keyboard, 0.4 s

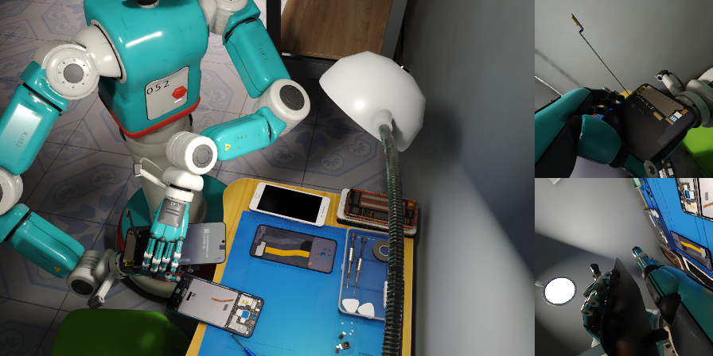R -163 612 364, 47 -88 0, 88 47 3, 19, tips 37 69 49, 18 95 64, 2 101 68, -12 96 64, -26 80 58. L -178 626 374, -35 92 -18, 4 20 98, 63, tips 12 8 77, 14 -68 81, 2 -65 84, -9 -64 81, -24 -81 57. Camera 782, 0 77 64, 100 0 0

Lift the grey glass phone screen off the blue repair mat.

R> f1 w1 L> a4 f6 s5 q1 x14
